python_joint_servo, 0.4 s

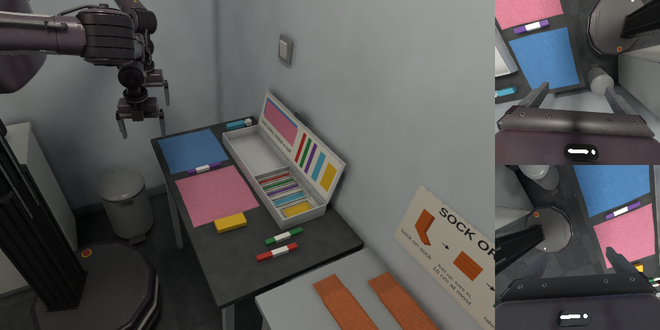R joints 86 -3 -114 94 -65 -6 96, 340 79 237, -1 3 -100, 100 0 -1, 110. L joints 90 66 -123 120 -61 -15 51, 342 276 236, -1 0 -100, -100 0 1, 110. Torso joints 945. Base. Camera 541 -812 847, 12 75 -65, 99 -13 3
right.servo_j([1.495, -0.045, -1.984, 1.646, -1.130, -0.103, 1.683])
right.gripper.move(0.110)
left.servo_j([1.579, 1.147, -2.140, 2.100, -1.072, -0.265, 0.883])
left.gripper.move(0.110)
torso.move(0.945)
base.move(0.000, 0.000, 0.000)

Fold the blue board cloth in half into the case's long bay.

right.servo_j([1.517, -0.055, -2.011, 1.642, -1.135, -0.090, 1.691])
left.servo_j([1.577, 1.145, -2.140, 2.098, -1.069, -0.267, 0.882])
torso.move(0.946)
